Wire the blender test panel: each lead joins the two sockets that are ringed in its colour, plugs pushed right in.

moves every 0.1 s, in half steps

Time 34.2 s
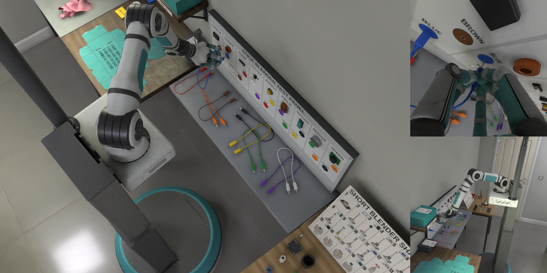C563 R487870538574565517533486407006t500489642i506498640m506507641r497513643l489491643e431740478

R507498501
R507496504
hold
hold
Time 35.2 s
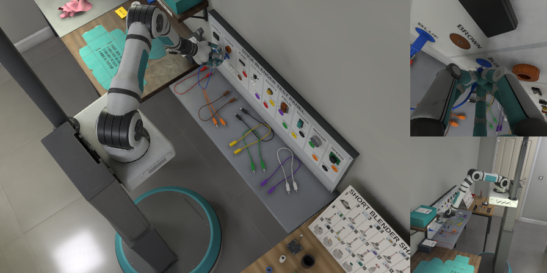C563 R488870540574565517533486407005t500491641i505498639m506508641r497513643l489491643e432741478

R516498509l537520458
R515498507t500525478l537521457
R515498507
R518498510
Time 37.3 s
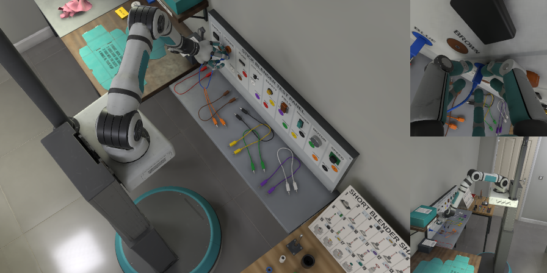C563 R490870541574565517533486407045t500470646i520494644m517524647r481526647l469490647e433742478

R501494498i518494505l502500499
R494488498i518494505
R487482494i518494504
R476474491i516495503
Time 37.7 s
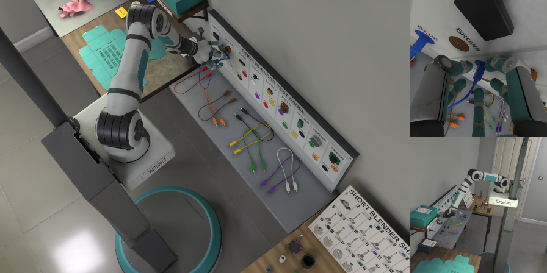C563 R488869540574564517534486407044t500470646i531490647m518524647r482525646l471490646e432741478

R462462486502500501500
R450458482506500502500i498501500
R451458477509502505500i490503498
R463466479515502507500i489503498
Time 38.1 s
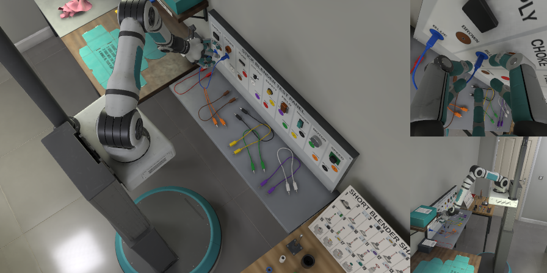C563 R480862538574565519534490406044t500470646i539488649m518524647r482525646l471490646e426731476

R476476482524502509500i492502498
R487488481527500512500
R497494479528498513500
R508500472527494512500
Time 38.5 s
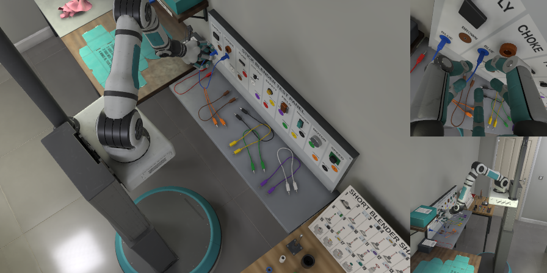C563 R475858534568566532534511406044t500470646i529490647m518524647r482525646l471490646e427723472

R517506462521490510500
R525518455514484509500
R529536454505482507500
R529558459500484506500
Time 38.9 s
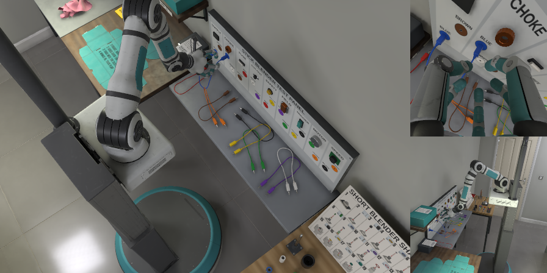C563 R480863526559566545542523412044t500470646i529490647m518524647r482525646l471490646e436723470

R526576472498490506500
R521590481495494506500
R519596487495498506500
R517596489496500505500
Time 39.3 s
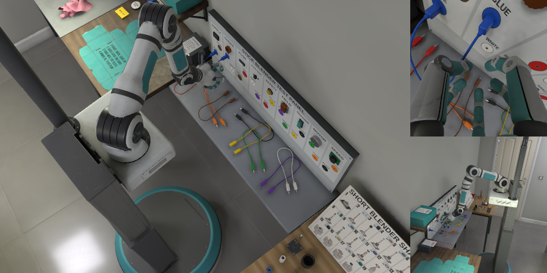C563 R484879522554570546545522414044t500470646i529490647m518524647r482525646l471490646e444738474

R518592491496500505500
R515584494
R513572500497498503500
R509556502
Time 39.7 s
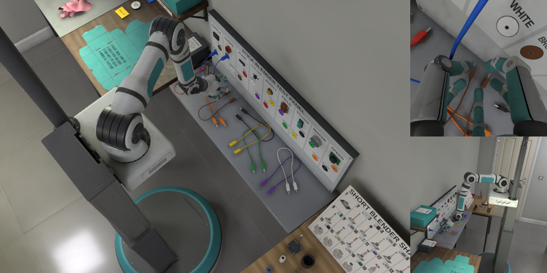C563 R488899521553573545545521413044t500470646i529490647m518524647r482525646l471490646e448755475

R506540502
R503524500
R501508498
hold
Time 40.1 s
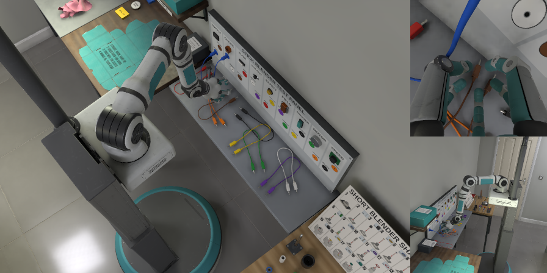C563 R489907522552573544545521413044t500470646i529490647m518524647r482525646l471490646e449761475

hold
R509504502
R517512504502498501500
R523518507502496501500
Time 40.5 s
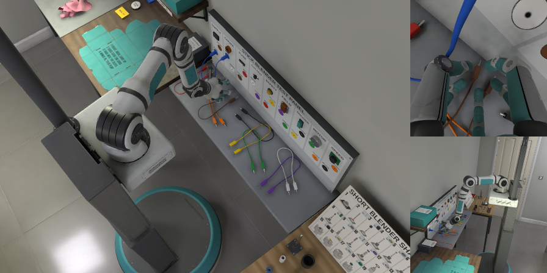C563 R491908523551573545545521414044t500470646i529490647m518524647r482525646l471490646e450763475

R526520509
R522522508500498500500
R512522505
R506518502500498500500
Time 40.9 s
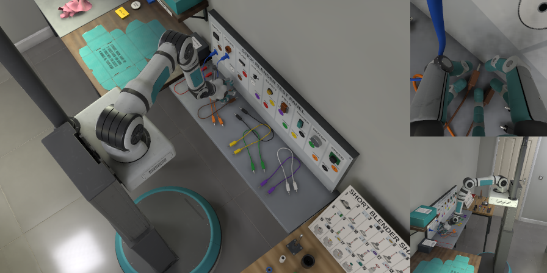C563 R495913525550573546547522414044t500470646i529490647m518524647r482525646l471490646e453769473

R503514500
Rt500499500
hold
Rr499500501l499501501
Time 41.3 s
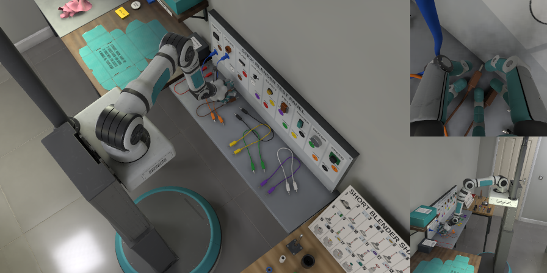C563 R496915525550573546547522415043t500470646i529490647m518524647r483524646l472490646e453771473

hold
Rt500501500r498501501
R500494497r498501501
R501488498501502498500l498501501
R506488502501516498500
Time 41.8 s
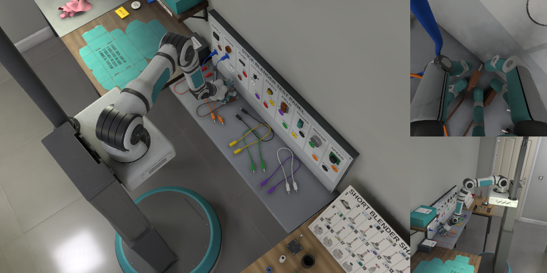C563 R496914525550573546547522414044t500470646i529490647m518524647r482524647l472491647e453770473

R508494506500530500500l499500500
R505502504500522500500l500500499
R501506498500508500500
R500504497
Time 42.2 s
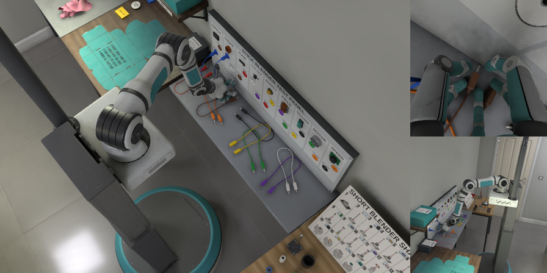C563 R497915526556573539535522409043t500470646i529490647m518524647r482524647l471491646e450772474

R500502500
hold
R500500497r499500500l500499501
R500500497
hold
Rr498501500
R500500497t500501500i499501500m499499500r499499501l500501501
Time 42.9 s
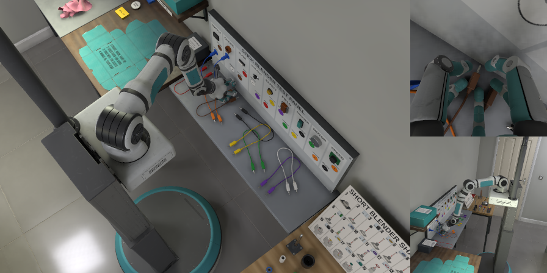C563 R497915526556573539534522409042t500470646i529490647m518524647r484524646l473491646e450772474

R500502497t500505500i495502500m497496500r502496500l504502500
R500506497t500508500i492503500m495493500r504494501l507503500
Rt500510500i490503500r505492500l504502500
Rt500505500i495502500m497496500r501497501l503502501
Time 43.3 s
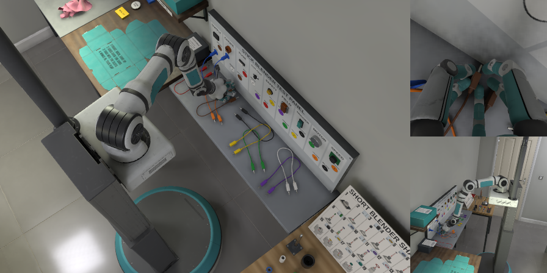C563 R497916526556573539534522409027t500479646i521493647m513518647r488518647l479492646e450773474

Rt500504500i495502499m497496499r499500500l499500500
Rt500506497i491503495m494492495r505492495l509504496
Rt500514492i479506488m487482488r512481488l521508488
Rt500521486i471509479m482476479r518473478l530512479
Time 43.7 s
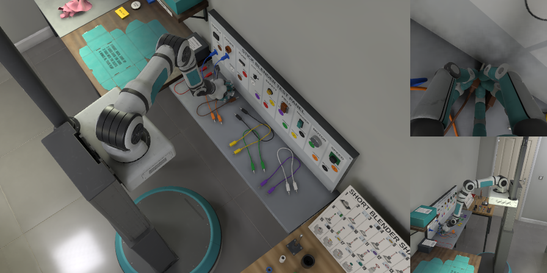C563 R497916526556573539534522409008t500488642i509496641m506508641r495514643l487491643e450773474

Rt500517488m485480482r515474479l526513479
Rt500512493i484506488m489485487r510479484l521513484
Rt500506497i491504494m493491494r506485491l514510491
Rt500504498i493503496m495493495r504487493l511510493
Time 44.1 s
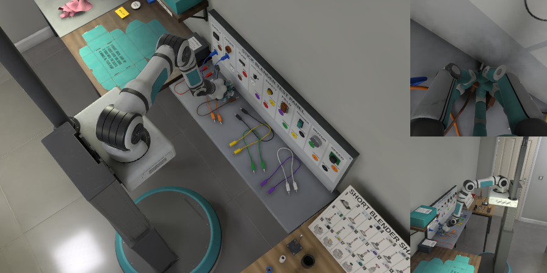C563 R497916526556573539535522409007t500489642i508497641m505507641r496513643l488491644e450773474

R500496497t500507496i490504494m493491493r506484490l514510490
R498488496t500509494i487505491m491488490r508481487l517511487
R495478496t500510494i486505490l518512487
R492462494501500498500m491487490r509481487
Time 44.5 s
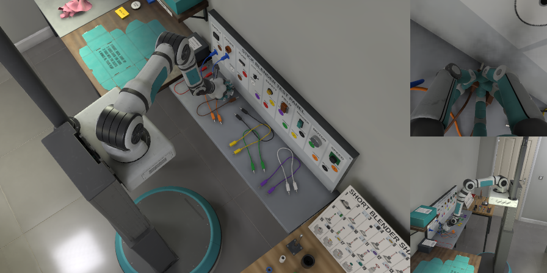C563 R497913526556573539535522409006t500490642i508497641m505507641r496513644l488491644e450771474

R488448490503500497500
R483432486504502495500
R482418485505502491500t500511493i485505489m490486488r509479485l519512485
R480406486505500491500t500513491i482506486m488484485r511477482l522513482
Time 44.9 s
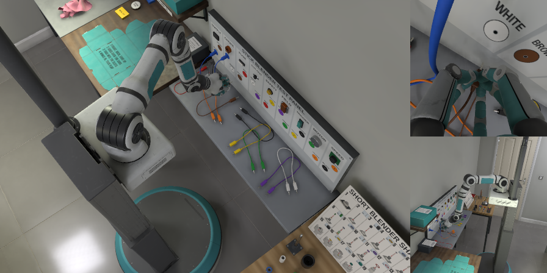C563 R493898523560569541535523409006t500490642i508497641m505507642r496513644l488491644e448758476

R478402489505500491500t500515490i479507483m486481482r513474479l525514479
R480398496505502494500t500516489i478508482m485480481r514473478l526515478
R483396499503502497500
R485394503r513474477
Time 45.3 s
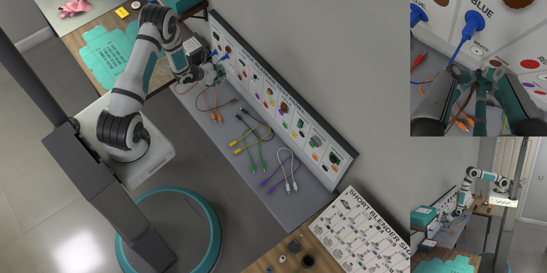C563 R489876523562566542536524410005t500490642i507497641m505507641r497513644l489491644e443738474

R485396506
R485396506500502497500
R485396506
R485394506500502500500
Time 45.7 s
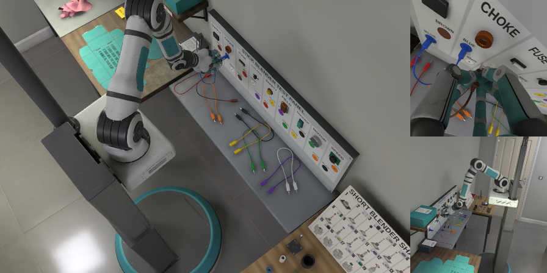C563 R485854525563565542535524409005t500490642i507497641m505507641r497513644l489491644e437719468

R486394507
R485394506
R484396507500502500500t500514491i481507485m487483484r512476481l523514481
R487398512t500510493i485505489m490486488r509480485l519512485
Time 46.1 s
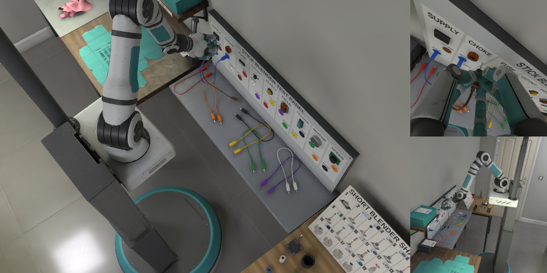C563 R482834526563566541534524409005t500490642i507497641m505507642r497513644l489491644e431701456

R487406515500502500500t500513491i482506486m488484485r511477482l522513482
R483432511500502500500t500509494i487505490m491488489r508481486l518512487
R479464503500502500500
R475504487
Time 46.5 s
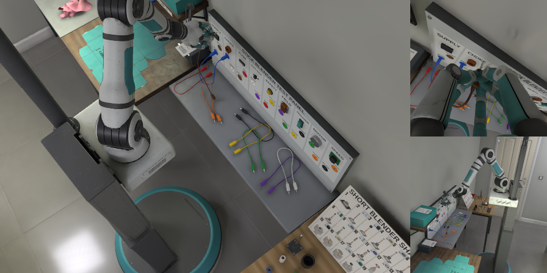C563 R479819529564566540533524409006t500490642i508497641m506507642r497513644l488491644e427693449

R469536469
R469564456i486505490
R475580453
R485588453
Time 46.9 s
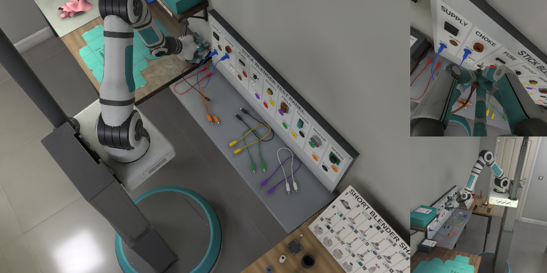C563 R472834520564566540533524409006t500490642i508497641m506507641r497513644l488491644e425698454

R496588455t500510494
R517584462499500502500
R536578470497500503500
R554570480498500506500m491488490
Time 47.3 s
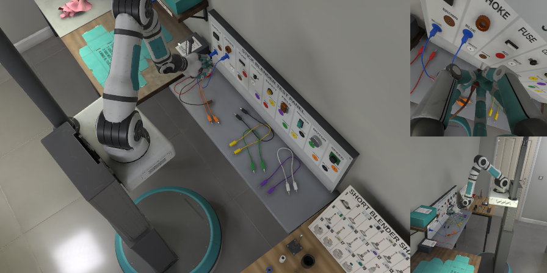C563 R477853514563567539533523408006t500490643i508497641m506507641r497513644l488491644e430710464

R566564487498500506500t500511493i485505489m490487489r509480485l519512485
R563568493498500506500t500513492i483506487m488484487r510478483l522513483
R555576497t500515490i480507485m487482484r512476480l524514480
R544580500499500502500t500515489i479507483m486482482r513475479l525515479
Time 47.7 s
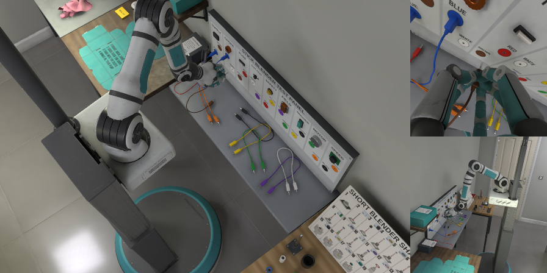C563 R490869513561570538532522408005t500490642i507497641m505507642r497513644l489491644e443723468

R534582503t500514490i480507484m487482483r512475480l524514480
R530572507i482507485m487483484r511476481l523514481
R528558510t500513491i482506486r511477481l522514482
R522540511m488484485
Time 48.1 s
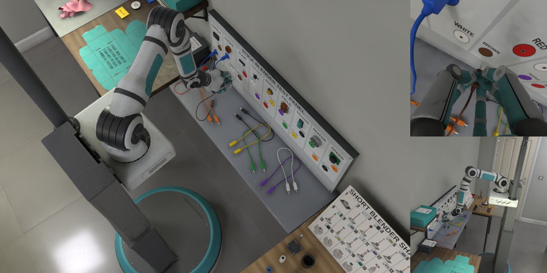C563 R497884515561570538532522408005t500490642i507497641m505507642r497513644l489491644e449739472

R516524506r511477482
R509508502t500511493i485505489m490486488r509479485l519512485
Rt500507496i490504493m493490492r506483489l514510490
hold
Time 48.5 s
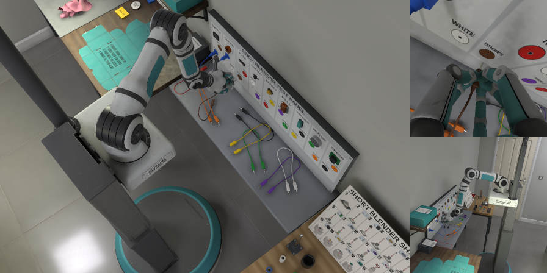C563 R498886516561570538532522408006t500490643i508497641m505507642r496513644l488491644e451743472

R500498497
Rt500507496m493491493r506484490
R504498501505500494500i491504494l514510490
R507498504509500486500t500506496m494492493r505485490l513510490
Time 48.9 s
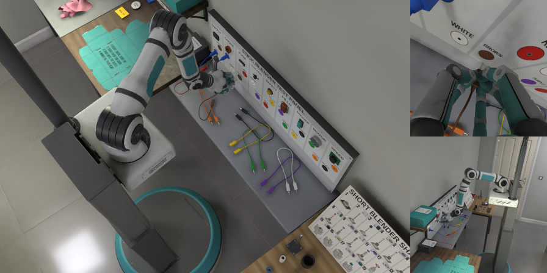C563 R499886517563567539532523408006t500490643i508497642m506507642r496513644l488491644e451744472

R509498505506500490500m494492493l512510491
R509498505t500505497i492503495m494493494r505485491
R512498505m494492494
R510498503t500506496i491504494m493491493r506484490l514510490
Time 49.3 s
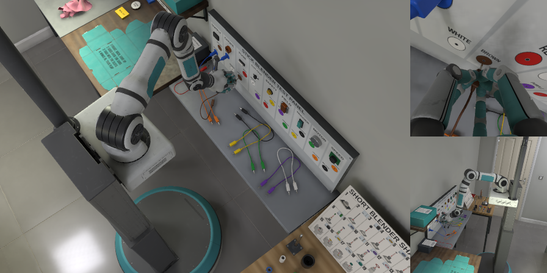C563 R501886518565565540533524409007t500489643i508497642m506507642r496514644l488491644e451746473

R509496502
R507496504
hold
Rt500507496i490504493r506483489
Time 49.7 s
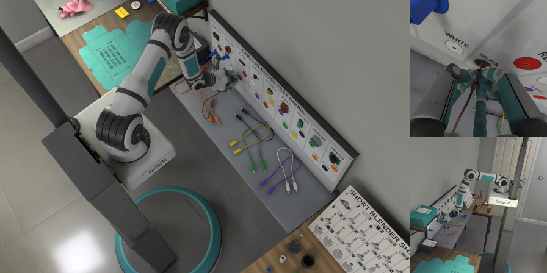C563 R503886519565565540533524409007t500489643i508497642m506507642r496514644l488491644e452746472

Ri489504492m492490492l515510489
R500498497t500508495
Rt500510493i486505489m490487489r509480485l519512486
R504498501t500518487i476508480m485479479r515472474l528515475
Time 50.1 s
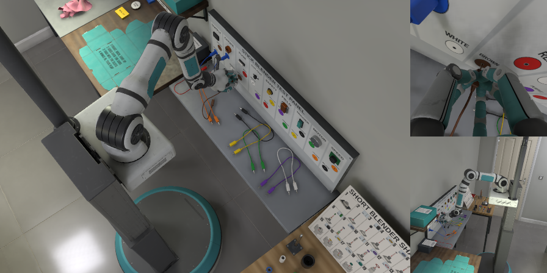C563 R503886519565565540533524409006t500490642i508497641m505507642r496513644l488491644e452746472

R509498505t500519486i475509478m484478477r516471473l529516473
R513498506
R516498509t500521483i472509474m482475472r517468468l532518468
R515498510t500524480i469510468m480472466r519465462l535519462
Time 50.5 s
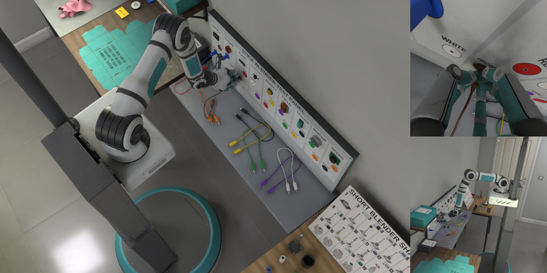C563 R504886521565565540533524409004t500491642i507498640m505507641r497513644l489491644e453747472

R515498510t500526476i467511463m478470461r521463456l538520456
R517498511t500526477l538520457
R518498513
hold
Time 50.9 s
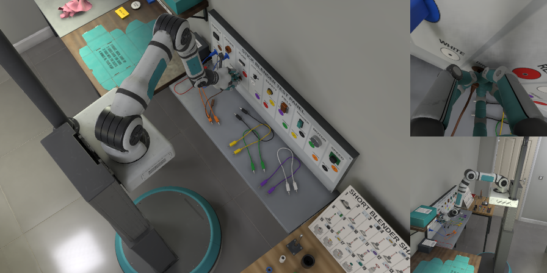C563 R506886522565565540533523409004t500492641i506498640m505507641r497512643l489491644e453747472

hold
R506498502
R500498497
R497498497
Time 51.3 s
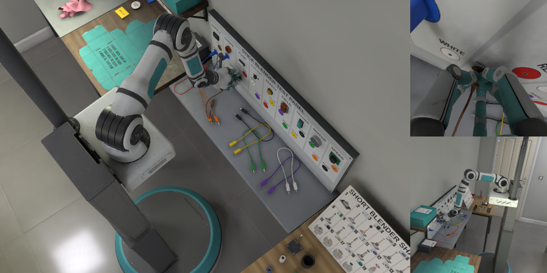C563 R506886522565565540533524409004t500492641i506498640m505507641r497512643l489491644e453747472

Rr520464457
hold
R500498497
Rt500519485i475508476m483476475r516471472l530515472
Rt500507495i490503493m493491493r506489492l512506492
Rt500499500i499500500m500500501r500500501l500500501
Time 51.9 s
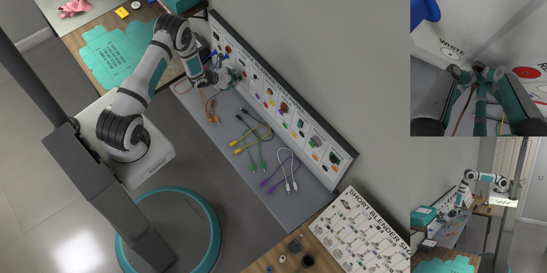C563 R505886521565564540533524409006t500491642i508497641m506507642r497514644l489491644e453747472

Ri500500499m500501500r500500499l499500500
R500498497t500500499i500501499m500500499r500499499
Rt500494501i507498502m504506501r495502500l495501500
Rt500488503i512496504m507510503r492506501l490500501
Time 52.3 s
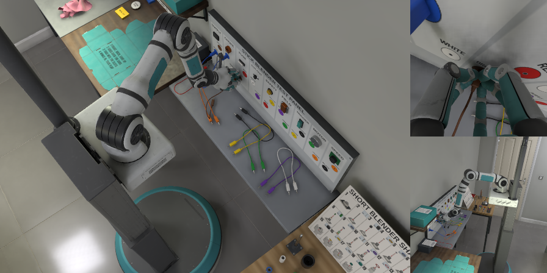C563 R505886522565565540533524409012t500487643i511497642m508510642r495516645l486490645e453747472

Rt500484503i516495504m509513503r490509501l487499501
Rt500488503i513496503m507510503r489508502l489500502
Rt500493501i513496503r493504501l493500501
Rt500497501i514495504m503503501
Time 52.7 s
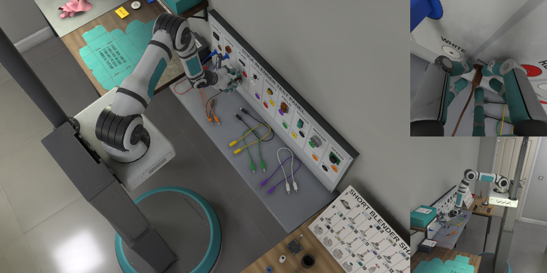C563 R505886521565565540533524409041t500471646i521493644m516522646r483524646l473491646e453747472

Ri514495504
Ri515495504
R503494500i516495504m500501500
R500492497i516495504
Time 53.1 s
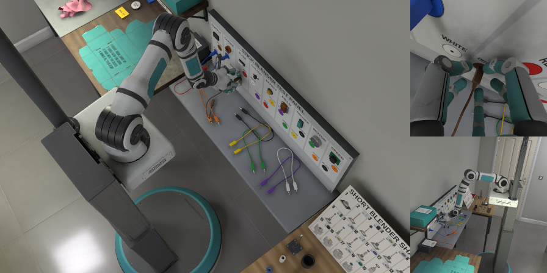C563 R504886521565565540533524409043t500470647i525492645m518524646r483524646l472490646e453747472

R494486495i516495504
R485478490
R473464480
R460452469
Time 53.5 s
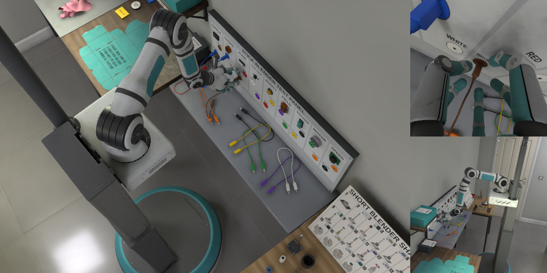C563 R500881518565564540533524409044t500470647i539488649m517524646r483524646l472490646e451742472

R456436466i494502499
R457426467i490503498
R463424472499496502500i490503498
R470432477499492502500
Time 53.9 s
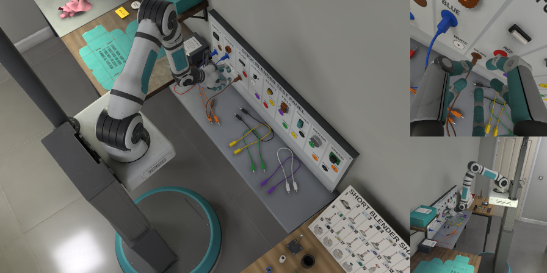C563 R492868512564565541534524409044t500470647i531490647m517524646r483524646l472490646e445727469

R474448481499484502500
R474466484499476502500
R476482485500470500500
R474494484500466500500
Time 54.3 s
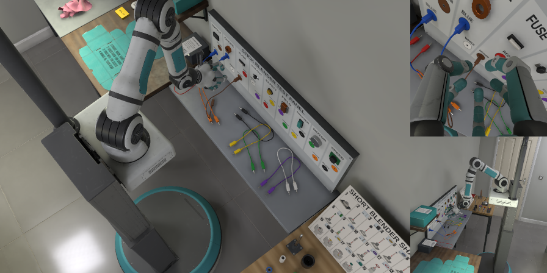C563 R485860509555566552551523417044t500470647i529491647m517524646r483524646l472490646e445718464

R472498484500464500500
R472498484500462500500
R472500484502462501500
R473504485502464501500
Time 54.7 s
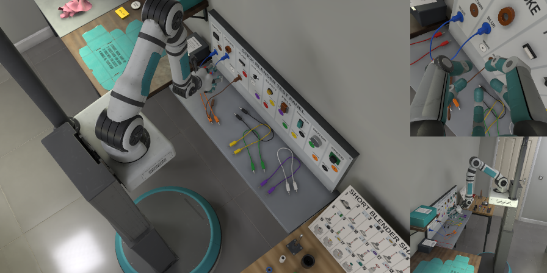C563 R479860506538566565572523434044t500470647i529491647m517524646r483524646l472490646e451717461

R476518485499468502500
R481534489497472500500
R486558491496476502500
R492578494495480503500
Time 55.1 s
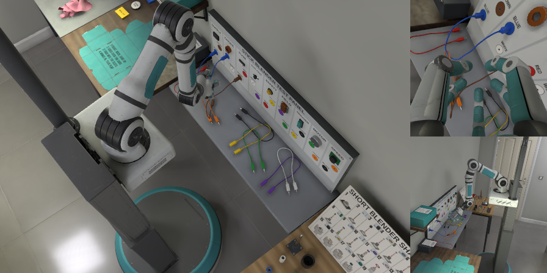C563 R474870505524568569583522449044t500470647i529491647m517524646r483524646l472490646e458724461

R494592495492484504500
R495598496492486504500
R497598497493488502500
R498592499496490502500
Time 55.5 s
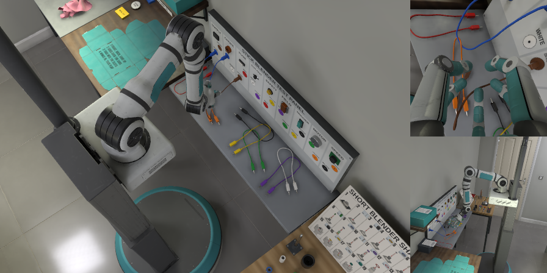C563 R473891505516572568588521457044t500470647i529491647m517524646r483524646l472490646e465742464

R500580503496494502500
R500568506
R500550506
R500534503500498500500
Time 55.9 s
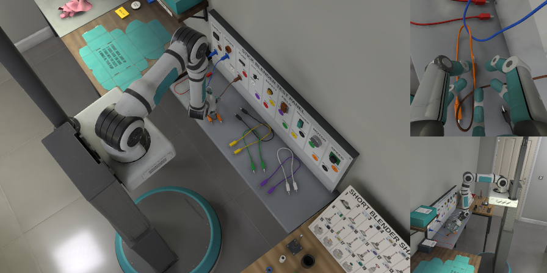C563 R474905506514573567588521458044t500470647i529491647m517524646r483524646l472490646e466757466

R500516500
hold
R500498497
hold
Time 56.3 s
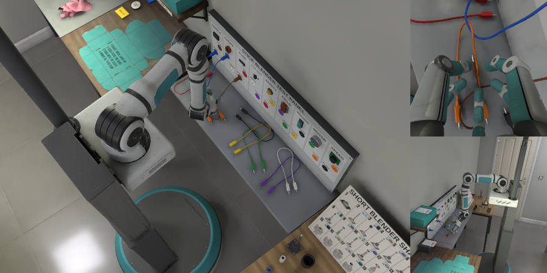C563 R474907507514573567589521459044t500470647i529491647m517524646r483524646l472490646e466759466

Rr499500501
hold
hold
hold
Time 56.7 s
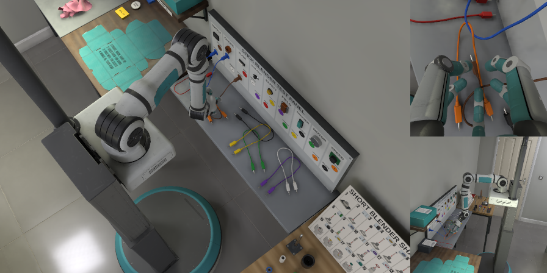C563 R474907507514573567589521459044t500470647i529491647m517524646r483525647l472490646e466759466

hold
R501498498500496500500r499499500
R503498500500488500500
R504498501500480500500
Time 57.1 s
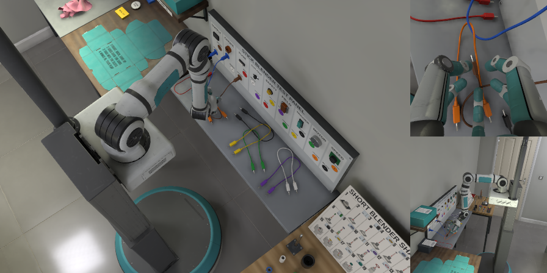C563 R474907507510573567591521464044t500470647i529491647m517524646r482524647l472490646e467759465

R506498500500474500500
R507498501500470500500r501500500
R507498501500468500500
R506498502502468501500
